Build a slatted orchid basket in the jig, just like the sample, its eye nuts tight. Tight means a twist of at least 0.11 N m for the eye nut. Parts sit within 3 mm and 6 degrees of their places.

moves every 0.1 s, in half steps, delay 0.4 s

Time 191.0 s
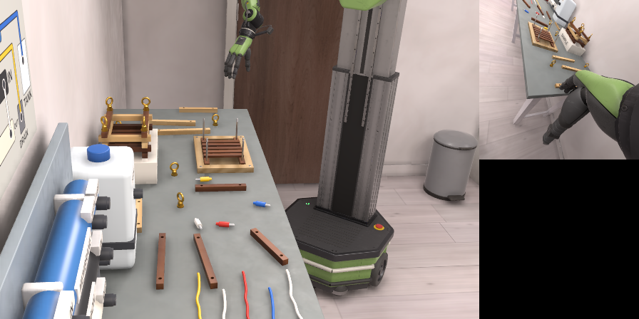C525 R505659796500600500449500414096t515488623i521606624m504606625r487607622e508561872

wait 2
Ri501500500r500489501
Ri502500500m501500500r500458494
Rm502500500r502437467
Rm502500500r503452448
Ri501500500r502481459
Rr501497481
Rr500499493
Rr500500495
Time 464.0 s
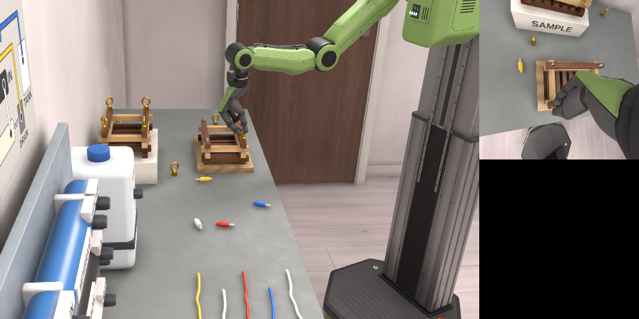C525 R508658648551582473429557541005t516537625i522556626m504557626r490540566e567608686

R512504502498564500500t501521492i500499500
R512504498498562500500t504528489i500497498m500489495
R512506496498554498500t506534485i500497498
R512508496498544498500t507533485
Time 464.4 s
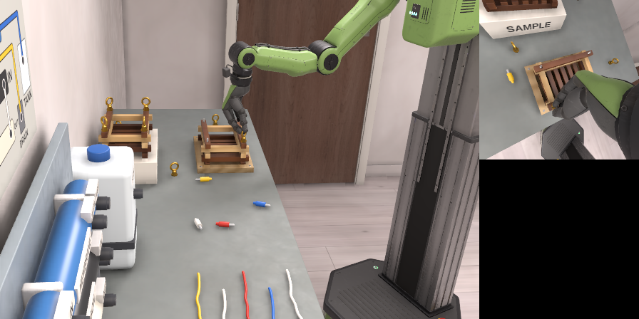C525 R508658648537583458446556562005t513535625i521550624m504559627r490540566e570611688

R510510496498534498500
R508512494500526498500
R508512494500516498500
R508512492
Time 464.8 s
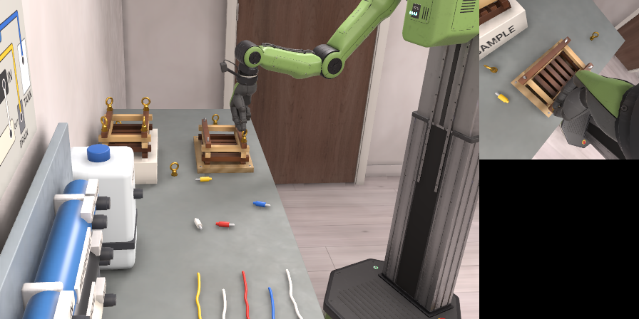C525 R508657649514582445476557579000t514540623i521548623m503562628r490540566e573615689

hold
hold
Rt501501500i500498499m500492497
Rt501500500i500499500m500499500
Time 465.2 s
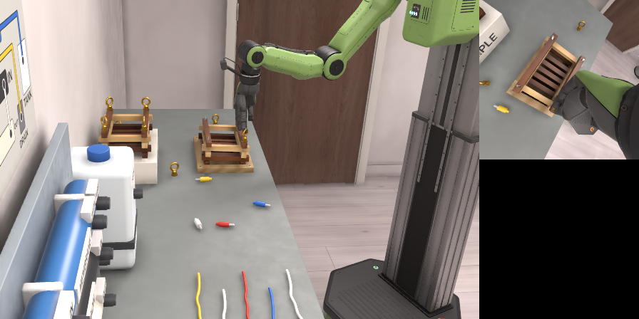C525 R508657650504582443491557581000t512541623i521548624m504564628r490540566e574616690

Rt500499500i500502500m500502500
Rt500499499i500504500m500504500
Rt499497499i500505500m499504499
Rt499491500i500511501m500506499
Rt500487501i501513501m501506498
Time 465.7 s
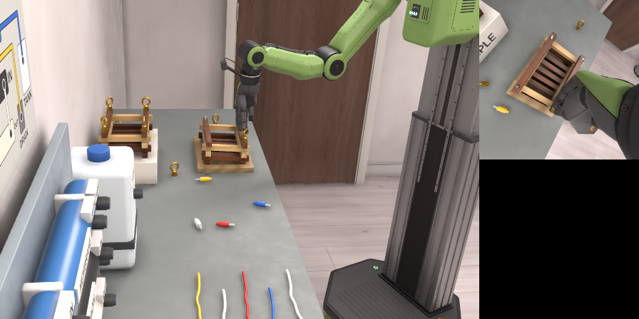C525 R509657649504582443491557581002t512539624i521548624m504563628r490540566e574616689

Rt500487501i502511501m502503498
Rt501493501m502497499
Rt501500501m501495500
hold
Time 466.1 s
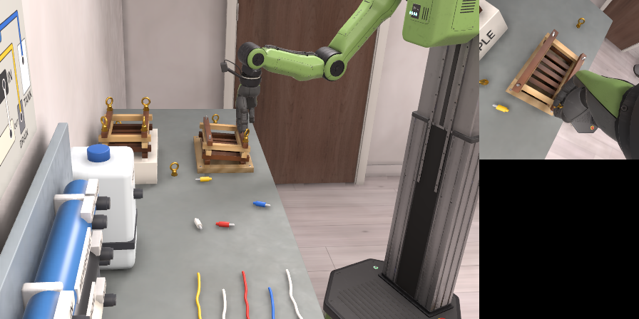C525 R509658648504582443492557581011t514536623i521555624m503569627r490540566e575616689

Rt501503500i500501501m501497500
hold
Rm500497499
Rm500497499
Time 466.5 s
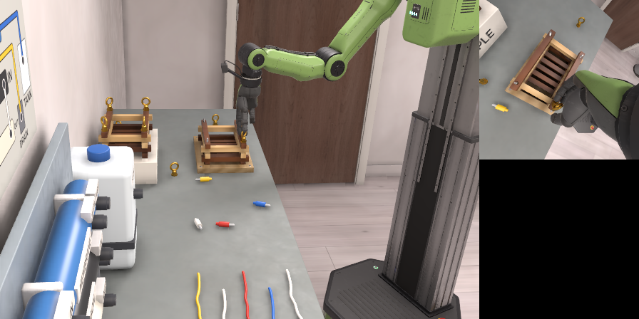C525 R509658648504582443492557581028t514524624i523565625m506569626r490540566e575616689

R500496500t500497500i500503500m500500499
R500476500
R500456502m500501499
R495460530504498502500
R492482564508498506500
